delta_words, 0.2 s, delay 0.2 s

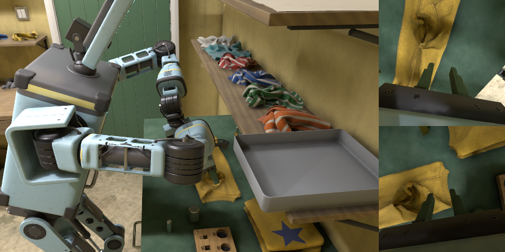R 96 697 908, 38 92 5, 11 1 -99, 34. L -21 667 1062, 22 97 5, -93 23 -29, 35. Base. Camera 1600, 0 47 88, 100 0 0

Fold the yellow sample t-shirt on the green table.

R right 12 down 6 tipaway 1 tipright 2 L right 3 near 29 tipaway 4 cw 17 tipright 1 B500500500
